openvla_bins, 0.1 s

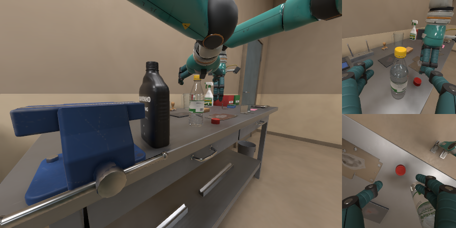R 218 -78 537, 1 98 17, -32 17 -93, 68, tips 0 -43 145, 12 42 147, -12 42 146. L 102 -130 427, 12 10 99, 99 3 -12, 106, tips 0 62 145, 12 -61 147, -12 -61 147. Camera 141, 0 -98 -17

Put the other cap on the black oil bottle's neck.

129 139 130 128 104 124 138 128 128 128 128 128 128 128 128 128 128 128 128 128 128 128 215 128 128 128 128 128 128 128 128 128
